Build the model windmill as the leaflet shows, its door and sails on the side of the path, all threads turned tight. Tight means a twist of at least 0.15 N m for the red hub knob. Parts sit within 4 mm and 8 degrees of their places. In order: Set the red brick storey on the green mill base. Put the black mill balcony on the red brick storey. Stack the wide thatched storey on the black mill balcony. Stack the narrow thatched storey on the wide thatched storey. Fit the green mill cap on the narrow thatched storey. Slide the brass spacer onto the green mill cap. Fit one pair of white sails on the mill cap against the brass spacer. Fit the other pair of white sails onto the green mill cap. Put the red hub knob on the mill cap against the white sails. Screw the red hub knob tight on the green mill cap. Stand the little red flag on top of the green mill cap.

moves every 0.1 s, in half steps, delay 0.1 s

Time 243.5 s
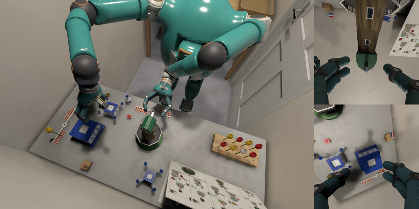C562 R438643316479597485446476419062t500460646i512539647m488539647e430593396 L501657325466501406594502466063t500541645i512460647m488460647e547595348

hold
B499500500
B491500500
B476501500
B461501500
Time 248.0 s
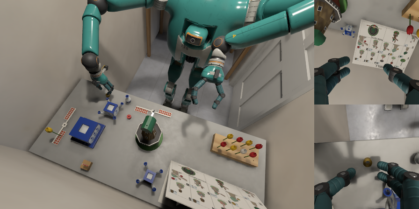C562 R427692374500600500594500467041t500470646i512528646m488528647e429611445 L552635325478552417597512481063t500541645i512460647m488460647e622558365

hold
R500520500
R500540500
R501550499
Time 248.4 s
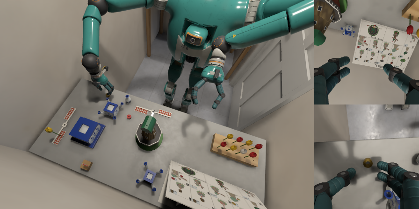C562 R427696374500600500594500467041t500470646i512528646m488528647e429614444 L552635325478552417597512481063t500541645i512460647m488460647e622559365

R500548497 L500500500
R500540497
R500528500e503508492
R500514500
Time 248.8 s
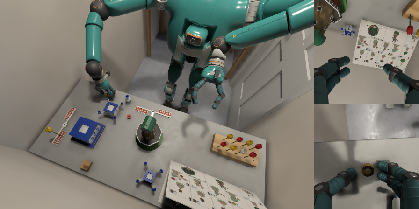C562 R427704373500600500594500467041t500470645i512528646m488528647e430617442 L552635325478552417597512481063t500541645i512460647m488460647e622558365

hold
hold
Ri500501500m500501500
Rt500504500i500496500m500496500
R500504500t500505500m500495500
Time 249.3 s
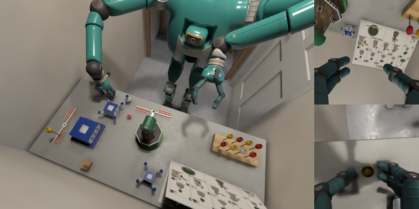C562 R427704373500600500594500467041t500470645i512528646m488528646e430617442 L552635325478552417597512481063t500541645i512460647m488460647e622559365

R500498500
Rt500505500i500495500m500495500
Rt500505500i500496500m500495500
Rt500505500i500496500m500495500
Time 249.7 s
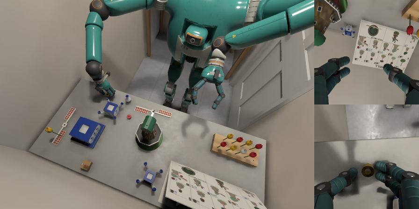C562 R427704373500600500594500467029t500476646i512522646m488522647e430617442 L552635325478552417597512481063t500541645i512460647m488460647e622559365

Rt500505500i500496500m500495500
Rt500505500i500496500m500495500
Rt500505500i500496500m500495500
Rt500505500i500496500m500495500
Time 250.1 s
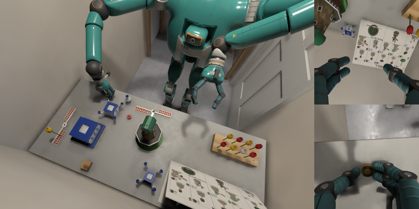C562 R427704373500600500594500467020t500481646i512518646m488517647e430617442 L552635325478552417597512481063t500541645i512460647m488460647e622559365

Rt500501500i500496500m500499500
Rt500501500i500499500m500499500
R500498500t500505498i500497499m500496499
R500494500t500510496i500495498m500493497
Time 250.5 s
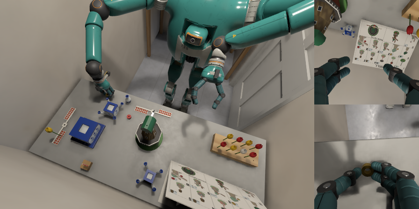C562 R427704373500600500594500467017t500482646i512516647m488516647e430617442 L552635325478552417597512481063t500541645i512460647m488460647e622559365

R500486500t500509497
R500474500i500494498m500494498
R503460500499500501500
R516444496490500504500
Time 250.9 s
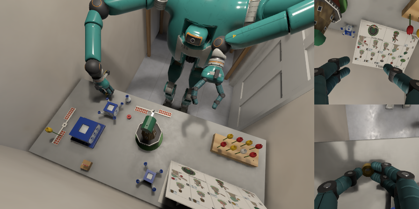C562 R427698373500600499594500467014t500484645i512516646m488515646e429614444 L552635325478552417597512481063t500541645i512460647m488460647e622559365

R531432493477500508500
R556428481464500511500
R576430467454500515500
R589436455448500518500
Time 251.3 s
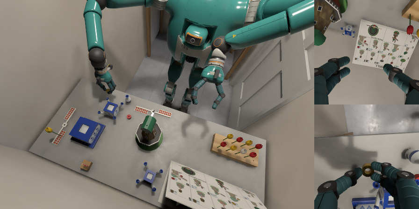C562 R436685370493597479594500467014t500484645i512516646m488515647e427606453 L552635325478552417597512481063t500541645i512460647m488460647e622559365

R594442445447500519500
R596448438448500518500
R594452434446500518500e510528452
R596456436446500518500
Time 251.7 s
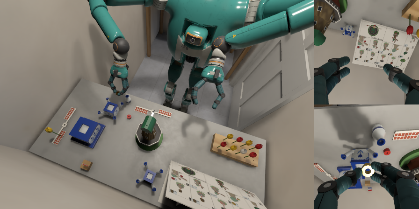C562 R459670354478576439594501467014t500484645i512516646m488515647e428609448 L552635325478552417597512481063t500541645i512460647m488460647e622559365

R599458436444500519500t500508497i500493498m500493498
R603462440444500519500m500494498
R605464449445500521500t500509497m500493498
R599468460447500519500t500510496i500492497
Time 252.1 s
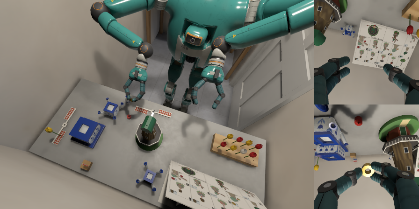C562 R481661341470542414594501467014t500484645i512516647m488514647e436624430 L552635325478552417598512481063t500541645i512460647m488460647e622559365

R590474468451500518500m500492497e562564429
R577480477458500514500t500510496
R564482484466498513500t500508497m500493498
R544490483474498510500t500507498i500494498m500495498
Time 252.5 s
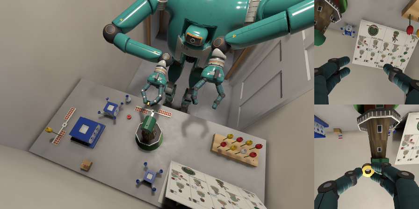C562 R499655335467510406595501467013t500485645i512516646m488514647e449637417 L552635325478552417597512481063t500541645i512460647m488460647e622559365

R525494480481500506500
R510498485490500504500
hold
hold
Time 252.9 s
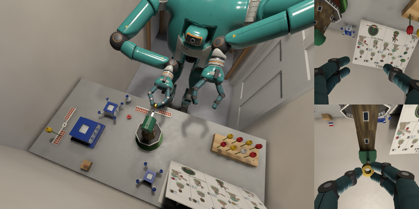C562 R502655333467501405595501467014t500484646i512516646m488514646e453639414 L552635325478552417597512481063t500541645i512460647m488460647e622559365

hold
hold
R499502490500506500500t500508497
R499502482500510500500t500509496i500493497m500494498
R497502479501508499500
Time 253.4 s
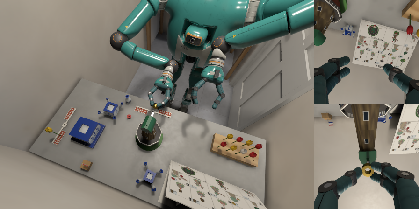C562 R502655331465501406594501465014t500484646i512516646m488514646e455640413 L552635325478552417597512481063t500541645i512460647m488460647e622559365

R494500479
R492500480500500500500e502490493
R492500480
R492500480
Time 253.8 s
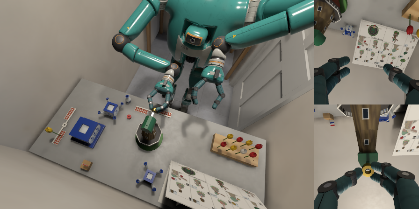C562 R500655326463501407593501463014t500485645i512516646m488514646e456639411 L552635325478552417597512481063t500541645i512460647m488460647e622559365

R492498480
R492500480
R492500480
R494500481
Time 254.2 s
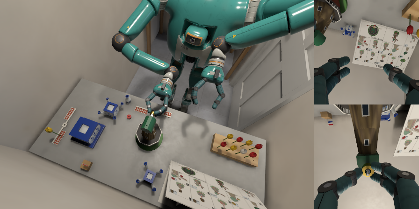C562 R499655322463501407593501463014t500485645i512516646m488514646e456638411 L552635325478552417597512481063t500541645i512460647m488460647e622559365

R495498483
R496500490
hold
Rt500510496i500492498m500493498
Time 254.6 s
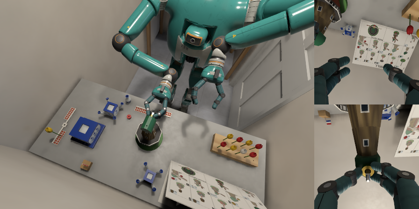C562 R498655320463501407593501463013t500484645i512516646m488514646e457638410 L552635325478552417597512481063t500541645i512460647m488460647e622559365

Rt500511495m500492497
Rt500509497i500493498m500494498
Rt500503499i500498499m500498499
Rt500499500i500501500m500501500
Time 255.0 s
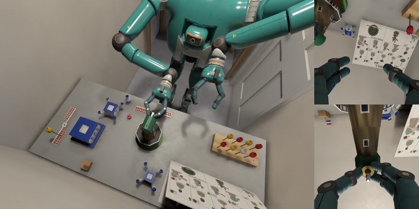C562 R498655320463501407593501463014t500484645i512516646m488514646e457638410 L552635325478552417597512481063t500541645i512460647m488460647e622559365

Rt500498500i500502500m500502500
Rt500497500i500503500m500504500
Rt500496500i500505500m500505500
Rt500490500i500511501m500512501
Rt500489500i500512501m500513501
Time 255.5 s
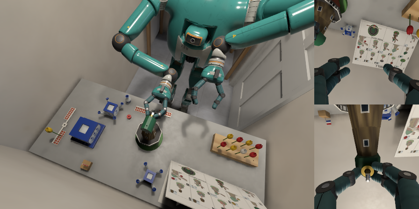C562 R498655319463501407593501463021t500480645i512519646m488517646e457638410 L552635325478552417597512481063t500541645i512460647m488460647e622559365

Rt500493500i500512501m500513501
Rt500499500i500509501m500510501
Rm500506500
R501500499m500498500
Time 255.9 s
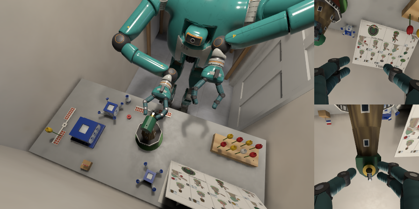C562 R498655319463501407593501463040t500473645i512529646m488531647e456638410 L552635325478552417597512481063t500541645i512460647m488460647e622559365

Rm500495500
Ri500501501
R501502504i500495500
R506500519i500494500
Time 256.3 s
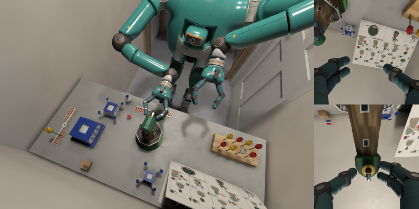C562 R498655319463501407593501463039t500473645i512532647m488526647e457638410 L552635325478552417597512481063t500541645i512460647m488460647e622559365

R513500534
R518500546i500497500e497504506
R518500546e498504504
R510498529
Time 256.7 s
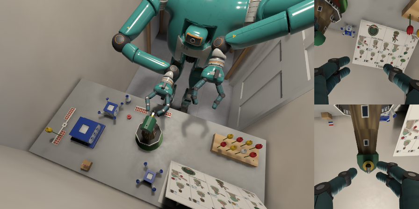C562 R501655327463501407593501463036t500473645i512526647m488526647e456639412 L552635325478552417597512481063t500541645i512460647m488460647e622559365

R504502510
hold
hold
hold
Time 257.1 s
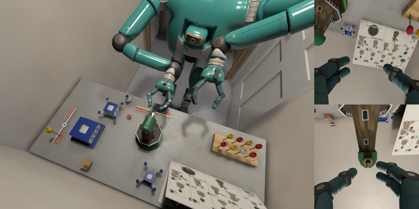C562 R502655330463501407593501463036t500473645i512526647m488526647e456640412 L552635325478552417597512481063t500541645i512460647m488460647e622559365

Rt500493503i500507502m500507502
Rt500481504i500522504m500522504
Rt500463503i500536502m500538502
Rt500458497i500537498m500539498
Rt500470496i500529496m500528496
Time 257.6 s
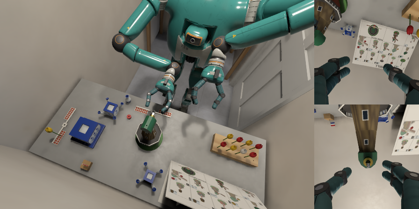C562 R502655330463501407593501463088t500448650i512552651m488552651e456640412 L552635325478552417597512481063t500541645i512460647m488460647e622559365

Rm500515496
Rt500495498
hold
R500502500501500501500t500503499i500497499m500496500
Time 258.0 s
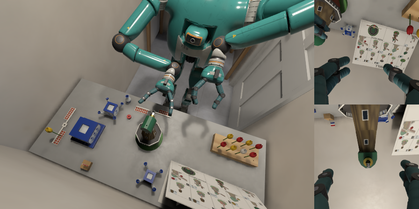C562 R502655330463501407593501463126t500426646i512573647m488573647e456640412 L552635325478552417597512481063t500541645i512460647m488460647e622559365

R501518504511500506500t500512500i500489499m500488500
R504534507522498509500t500512500m500488500
R507546513532496514500t500511500i500489500m500489500
R509552519540496517500t500507500i500489500m500489500
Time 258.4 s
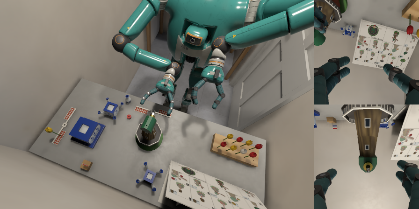C562 R503660331463510407593510464108t500437646i512563647m488562647e456639412 L552635325478552417597512481063t500541645i512460647m488460647e622559365

R512554527547494522500t500505500i500488500m500489500e500482492
R513554534552488523500t500505500i500489500m500489500e497476491
R510554540553486522500t500506500i500489499m500489498e493476496
R510552543553484519500t500507499i500488494m500489493e493478496
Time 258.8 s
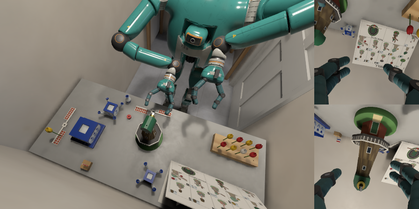C562 R505674339466540415591538482086t500445646i512548647m488547647e455636410 L552635325478552417597512481063t500541645i512460647m488460647e622559365

R510544543552480517500t500508500i500488490m500488489
R508542541552476517500t500509499i500487485m500487486
R504538540550474516500t500509495i500489489m500490490
R501534537550472513500t500509492i500497493m500497494
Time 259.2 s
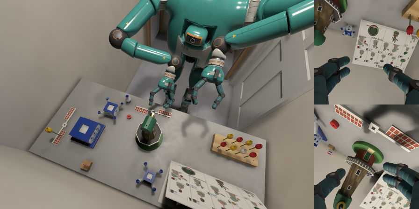C562 R507683347472563428585551511063t500453645i512533635m488533634e453630410 L552635325478552417597512481063t500541645i512460647m488460647e622559365

R499530531549470512500t500509489i500497498m500498498
R495524524548468510500t500512488
R494522517548466507500t500509496i500497499m500497499
R488516508547464503500t500507502i500492497m500491497
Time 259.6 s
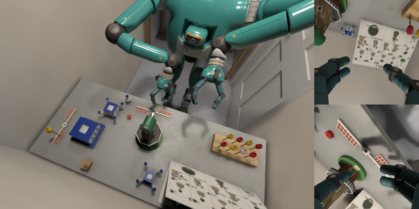C562 R507690354480584449574547548045t500467633i512529631m488530631e451622410 L552635325478552417597512481063t500541645i512460647m488460647e622559365

R485512498547462500500t500496503i500499500m500499500
R481508488543460499500t500499496i500501501
R480506478538462497500t500500495
R478504474536466494500t500500497i500501500m500501500
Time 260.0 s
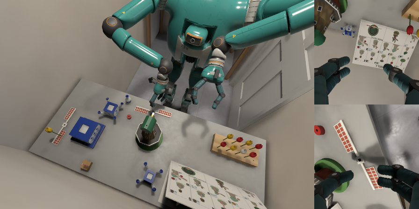C562 R503693353490596475555526579042t500468632i512527630m488527630e451616409 L552635325478552417597512481063t500541645i512460647m488460647e622559365

R481504474530470494500t500507498i500494498m500494498
R484508474524472494500t500500499i500501500m500501500
R489512480519478494500t500503498i500499500m500499500
R493514487514484495500t500498499i500504501m500504501
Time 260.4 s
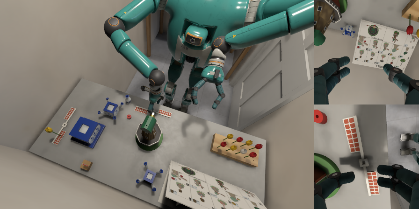C562 R499694348498600495537506593037t500471630i512526630m488526630e455617406 L552635325478552417597512481063t500541645i512460647m488460647e622559365

R496510496509490497500t500499500
hold
hold
hold
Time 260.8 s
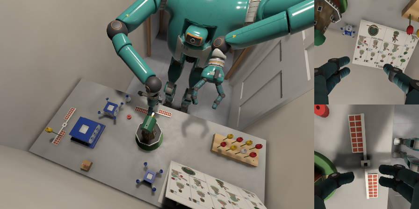C562 R499696347500600500531500595041t500470629i512528630m488528630e456618405 L552635325478552417597512481063t500541645i512460647m488460647e622559365

R500520500
R501540501
R503548503500498500500
R501542501
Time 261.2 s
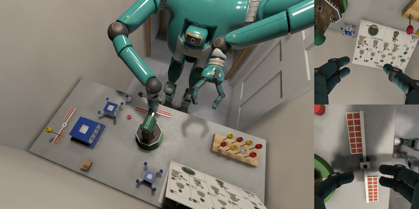C562 R499702347500600500531500595041t500470629i512529630m488529630e457622405 L552635325478552417597512481063t500541645i512460647m488460647e622559365

R500536503
R501526501
R500514500
hold
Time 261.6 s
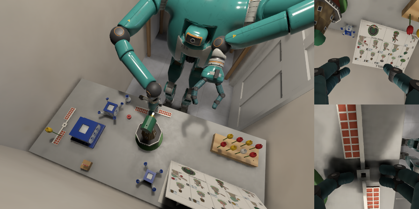C562 R499708348500600500531500595041t500470629i512529630m488529630e458625405 L552635325478552417597512481063t500541645i512460647m488460647e622559365

hold
Rt500506500i500496501m500496501
R500500500
Rm500496500
Rt500503500i500495500m500495500
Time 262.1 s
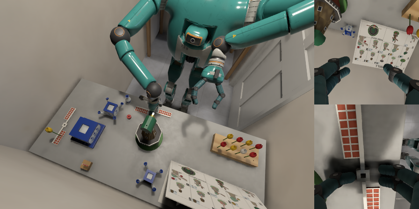C562 R499708348500600500531500595033t500476629i512526630m488525630e458625405 L552635325478552417597512481063t500541645i512460647m488460647e622559365

Ri500495500m500495500
Ri500495500m500495500
Rt500502500i500495500m500495500
Rt500503500i500495500m500495500
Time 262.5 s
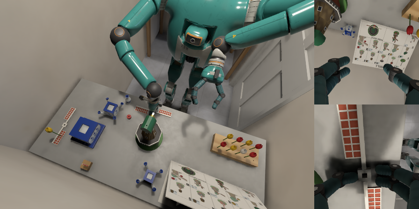C562 R499708348500600500531500595026t500477629i512520630m488520630e458625405 L552635325478552417597512481063t500541645i512460647m488460647e622559365

Rt500503500i500495500m500495500
Rt500503500i500495500m500495500
Rt500504500i500495500m500495500
Rt500500499i500500499m500500499
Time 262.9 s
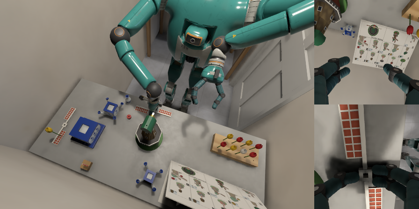C562 R499708348500600500531500595019t500480630i512515631m488515631e458625405 L552635325478552417597512481063t500541645i512460647m488460647e622559365

Rt500502498i500499499m500499499
Rt500504497i500498498m500498498
R500494500m500497499
R500486500t500505499i500495499m500495499e499484499
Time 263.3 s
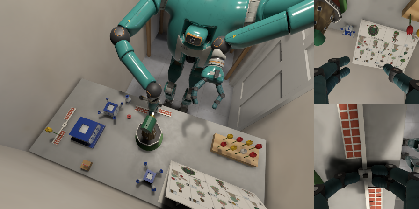C562 R499708348500600500531500595018t500480628i512516630m488516630e458625405 L552635325478552417597512481063t500541645i512460647m488460647e622559365

R499474499
R499464499499500501500
R503460497488500505500
R504460493477500510500t500504498i500497499m500497499
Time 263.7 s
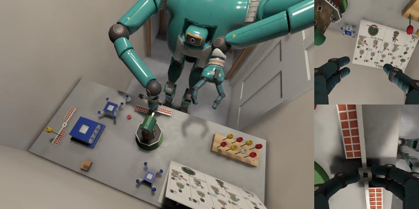C562 R499701347498600496531504595017t500480630i512515630m488515631e456620405 L552635325478552417597512481063t500541645i512460647m488460647e622559365

R508470488464500514500
R512478481453502517500
R516478479448502518500
R518472478447500519500
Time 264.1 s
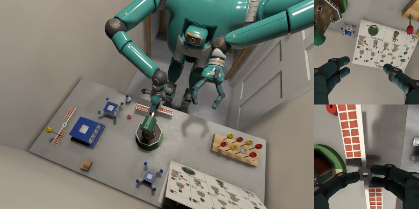C562 R501696344488594469529533590018t500480630i512515631m488515631e454616407 L552635325478552417597512481063t500541645i512460647m488460647e622559365

R518464478447500519500
R519456479446502518500
R518444484444502519500
R515434486444500519500
